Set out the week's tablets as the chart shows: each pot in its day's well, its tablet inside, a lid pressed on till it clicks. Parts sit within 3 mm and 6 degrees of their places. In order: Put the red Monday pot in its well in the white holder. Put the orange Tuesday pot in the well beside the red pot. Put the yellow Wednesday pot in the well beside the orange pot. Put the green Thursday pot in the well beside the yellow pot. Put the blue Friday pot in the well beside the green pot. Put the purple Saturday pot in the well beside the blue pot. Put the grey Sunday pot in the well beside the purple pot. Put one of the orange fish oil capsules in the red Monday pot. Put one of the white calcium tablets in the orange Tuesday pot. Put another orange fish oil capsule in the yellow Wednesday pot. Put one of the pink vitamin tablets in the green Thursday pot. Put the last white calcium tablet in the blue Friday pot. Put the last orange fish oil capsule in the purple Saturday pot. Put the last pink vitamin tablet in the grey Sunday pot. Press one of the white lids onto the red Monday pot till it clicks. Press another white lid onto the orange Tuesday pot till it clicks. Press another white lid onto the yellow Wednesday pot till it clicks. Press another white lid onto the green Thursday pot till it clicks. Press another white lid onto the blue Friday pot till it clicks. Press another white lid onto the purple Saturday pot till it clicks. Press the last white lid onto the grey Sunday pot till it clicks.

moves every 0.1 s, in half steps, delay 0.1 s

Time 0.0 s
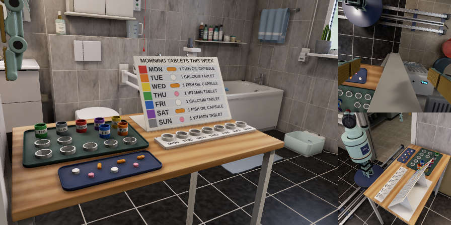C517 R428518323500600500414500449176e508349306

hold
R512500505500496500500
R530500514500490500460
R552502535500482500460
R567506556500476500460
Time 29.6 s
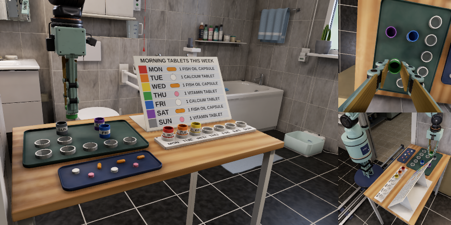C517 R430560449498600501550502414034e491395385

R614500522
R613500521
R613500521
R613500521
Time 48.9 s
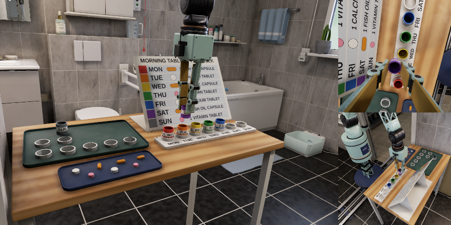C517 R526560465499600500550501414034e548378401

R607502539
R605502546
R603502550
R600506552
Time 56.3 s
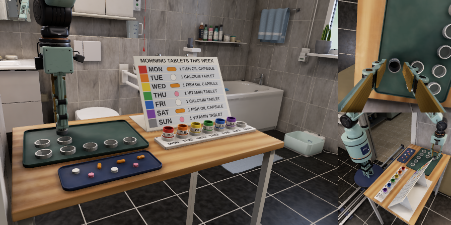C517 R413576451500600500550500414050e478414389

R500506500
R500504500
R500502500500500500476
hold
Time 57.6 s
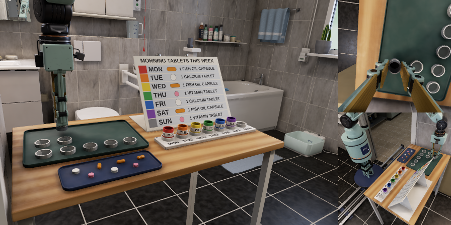C517 R414569451500600501550501414035e480409388

R572438506
R594464511
R607488513
R611494515
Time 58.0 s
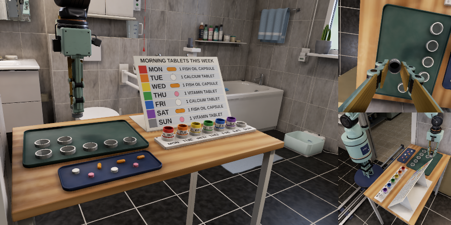C517 R433560453499600501550501414035e492396388

R609500516
R609500516
R609500516
R611500518
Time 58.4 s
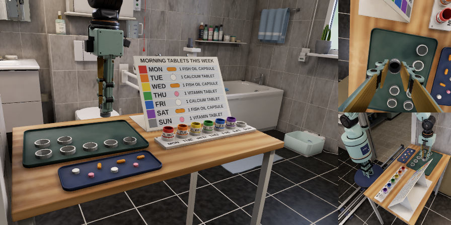C517 R455560457499600500550501414035e505389391

R609500519
R609500522
R609500522
R608502525
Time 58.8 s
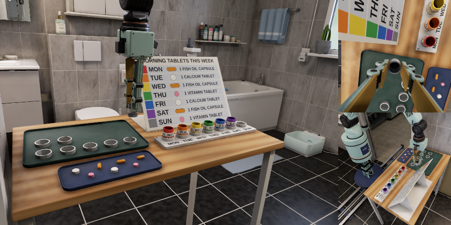C517 R479560461499600500550501414035e518385395

R607502523
R608498525
R607498526500500497500
R607500529
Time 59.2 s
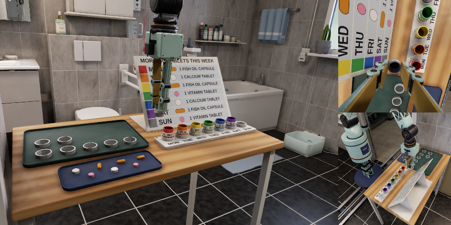C517 R501560466499600500550501414035e532382399

R607502529
R607502529
R607500529
R605500530
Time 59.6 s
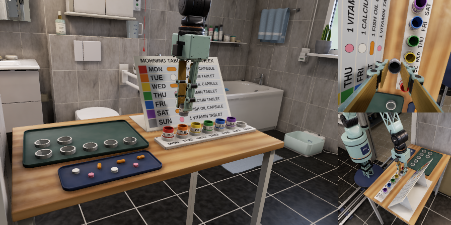C517 R524560472499600500550500414035e546382404

R604500531
R603500534
R605500536
R605500536
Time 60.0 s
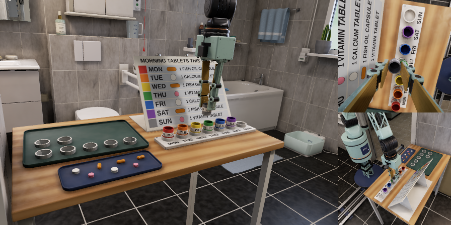C517 R546560479499600499550500414035e560382408

R603502537
R603504537
R601508538
R595516536
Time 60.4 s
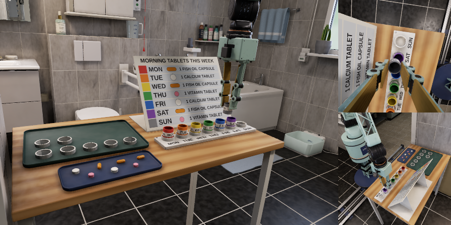C517 R568561487499600499550500414035e573385412

R571532530
R548544520
R525540511
R507530502
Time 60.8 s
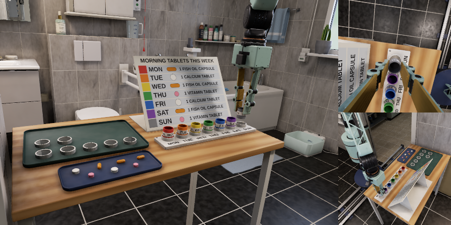C517 R580568492499600499550500414035e580392418

R497516500
hold
hold
hold
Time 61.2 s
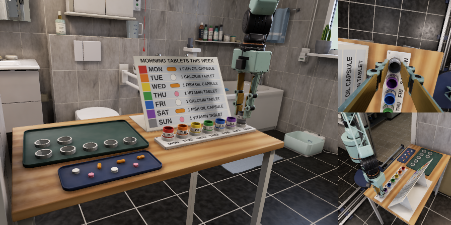C517 R580570492500600500550500414035e580393419

R500508500
R500516500
R500522500
R499520498
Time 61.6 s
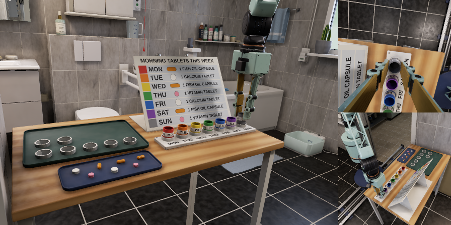C517 R580573492500600500550500414035e580395420

R499514498
R500508500
hold
hold
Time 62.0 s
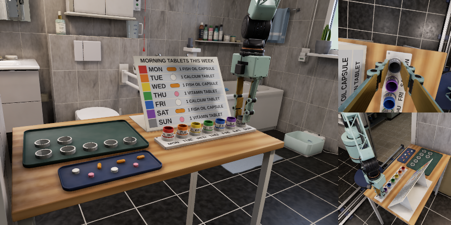C517 R579575492500600500550500414035e579396421

R500500500
hold
hold
hold
R500500500500500500515
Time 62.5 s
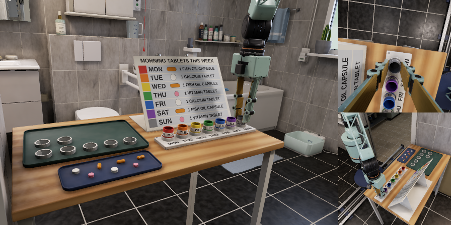C517 R579575491500600500550500414035e579396421

hold
hold
hold
hold
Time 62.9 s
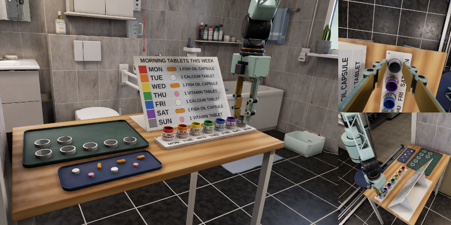C517 R579575491500600500550500414050e579396421

hold
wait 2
R500480500
R496462498500500500473
R471454477
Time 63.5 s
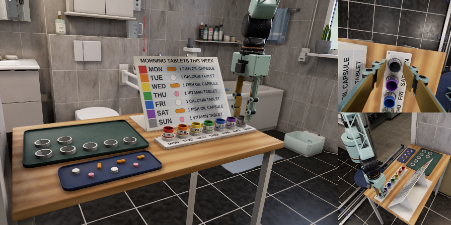C517 R579571491500600500550500414050e579393419

R443464453500498500500
R423476434
R416486429
R412498428497498500500
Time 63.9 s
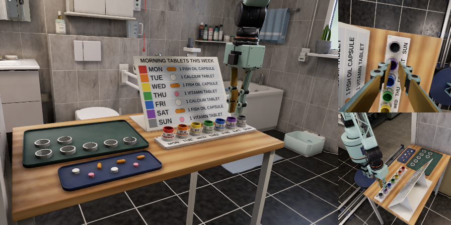C517 R565565480500600502551501414023e570384411

R412498428
R413500429497498503500
R415500428497498503500
R413500426
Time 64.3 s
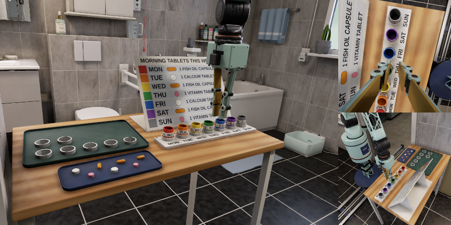C517 R546565464501600502552501415023e557379404

R411500426497498503500
R412502428
R413500429497496503500
R413500429
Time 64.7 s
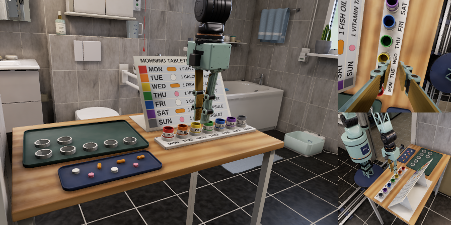C517 R528565449501600502554501416023e544375396

R413502426
R415502428494498502500
R413502429
R413504429497498503500
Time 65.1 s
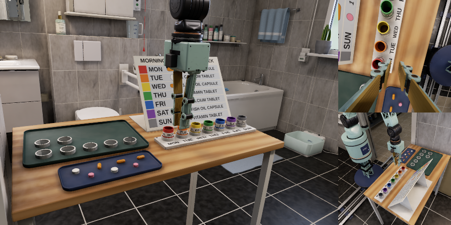C517 R509565434501600501555500416023e531373389

R413508426
R414516431498498504500
R418526435
R436538447497498503500
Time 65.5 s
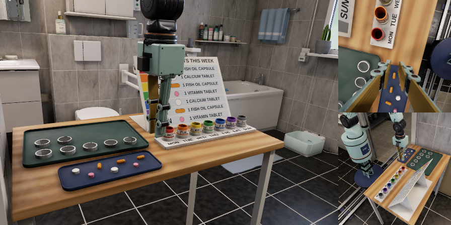C517 R492568419501600502556501417023e517374381

R453544461497498503500
R475542479
R489532493
R500516500
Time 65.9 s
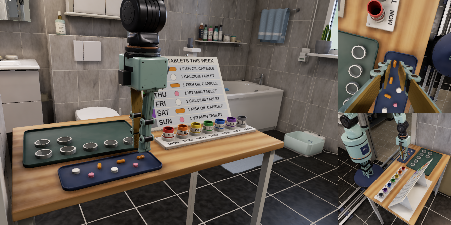C517 R485576414501600501557500418023e508380382

R500506500
hold
hold
hold
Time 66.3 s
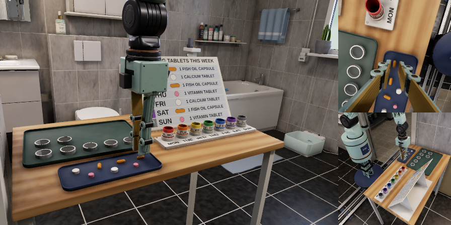C517 R485577414500600500557500418023e508380383

hold
R498510501
R498518501
R498522501
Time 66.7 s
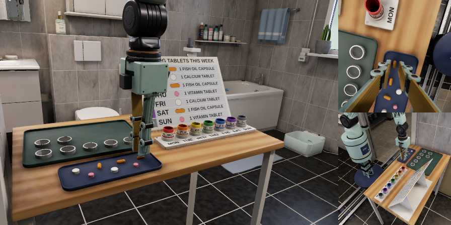C517 R485579414500600500557500418023e508382384

R502520499
R502516499
R500510500
hold
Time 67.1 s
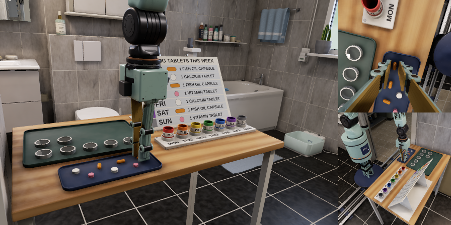C517 R485582414500600500557500418023e506385386

R500502500
R500502500500500500485
hold
hold
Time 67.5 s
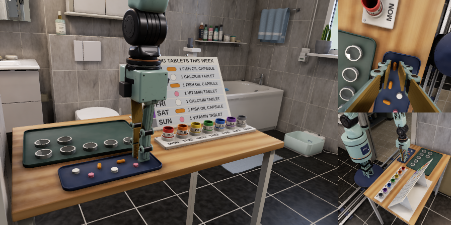C517 R485583414500600500557500418013e506385387

hold
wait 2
R501488502500500500497
R501470502500500500505
R509446514500502500500
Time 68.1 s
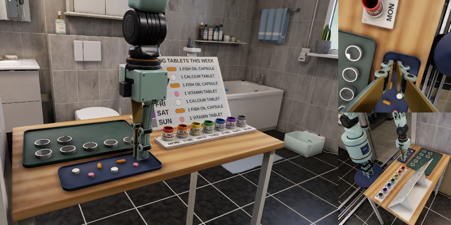C517 R485581414500600500557500418009e507383385

R520428533500504500500
R533430559497504500500
R546452578497504500500
R553480593499504498500
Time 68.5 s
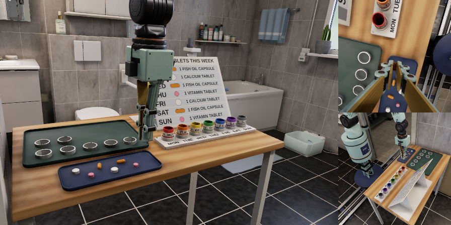C517 R490567422499600500555501416009e519374384

R556496596500506497500
R551506590503506497500
R545516577
R533520556504502499500
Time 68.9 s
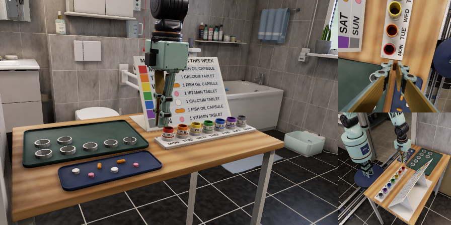C517 R501566442499600498552499414009e528379394

R520524533504502499500
R509520514
hold
hold
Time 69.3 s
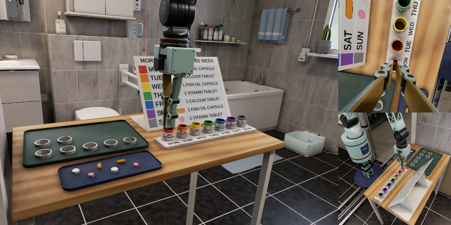C517 R505570448499600499551500414009e529382397

hold
hold
R500500500500500500510
R500500500500500500504
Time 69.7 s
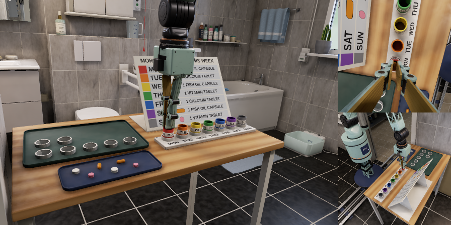C517 R504570448499600500551500414009e529381397

hold
hold
hold
hold
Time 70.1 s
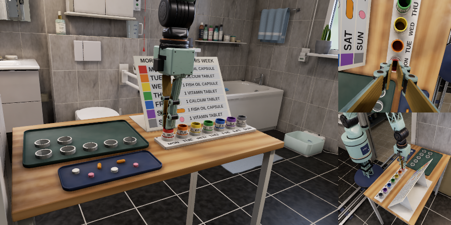C517 R504570448499600500551500414013e529381397

hold
hold
hold
R495488491
R487476477500500500518
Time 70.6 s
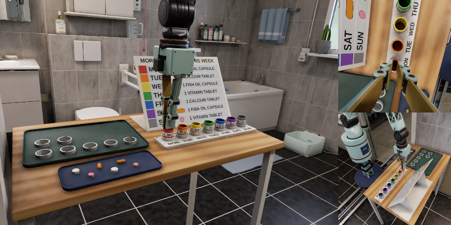C517 R504570448499600500551500414013e529381396

R468474451
R452482429
R443492415
R442494411
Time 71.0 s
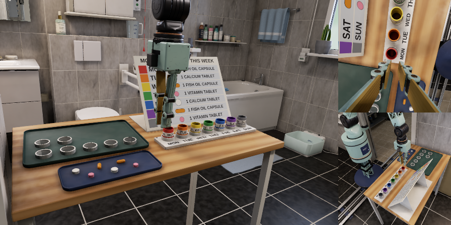C517 R497566436500600501551501414031e523375387

R441498409497500500500
R441500409
R442504411
R442508411
